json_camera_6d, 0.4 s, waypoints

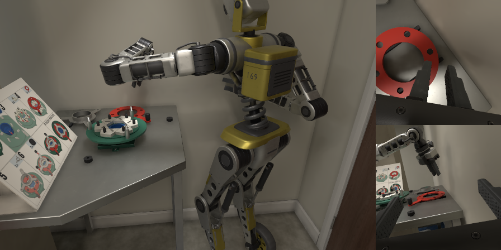R 190 -206 1272, -97 -23 -7, 5 -48 87, 110. L -253 -202 1257, -30 69 66, 68 -32 66, 21. Base. Camera 514, -1 -90 -44
{"right": {"position": [0.190, -0.206, 1.272], "rotation": [0.235, -0.846, -0.479, 0.046, -0.482, 0.875], "gripper": 0.110}, "left": {"position": [-0.253, -0.202, 1.257], "rotation": [-0.667, -0.646, 0.372, 0.681, -0.324, 0.657], "gripper": 0.021}, "base": [0.000, 0.000, 0.000]}

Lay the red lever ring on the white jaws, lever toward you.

{"right": {"position": [0.189, -0.206, 1.272], "rotation": [0.235, -0.846, -0.479, 0.046, -0.483, 0.875], "gripper": 0.110}, "left": {"position": [-0.253, -0.197, 1.258], "rotation": [-0.669, -0.645, 0.369, 0.678, -0.327, 0.658], "gripper": 0.021}, "base": [0.000, 0.000, 0.002]}
